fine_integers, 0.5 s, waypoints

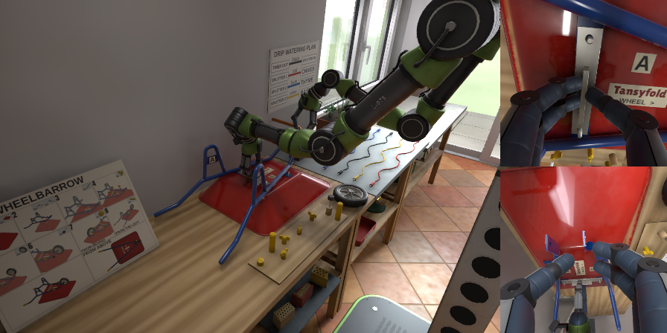R 605 -105 224, 0 37 -93, -100 0 0, 20, tips 0 -19 145, 12 18 146, -12 18 146. L 637 165 121, -2 1 -100, -1 -100 -1, 0, tips 0 9 145, 12 -8 146, -12 -8 146. Base. Camera -59 967 730, 58 -66 -48, -75 -66 1
60536,-10534,22352,-20170,20099,3900,1970,0,-1880,14530,1151,1800,14638,-1152,1800,14638,63666,16502,12079,-31265,76,377,49,0,919,14501,1152,-844,14611,-1152,-838,14650,0,0,0

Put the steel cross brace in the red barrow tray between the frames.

60530,-10529,22355,-20170,20097,3897,2028,0,-1906,14538,1152,1835,14648,-1151,1835,14649,63641,16500,11957,-31265,74,378,953,0,1448,14451,1151,-1374,14589,-1151,-1368,14627,4,16,1
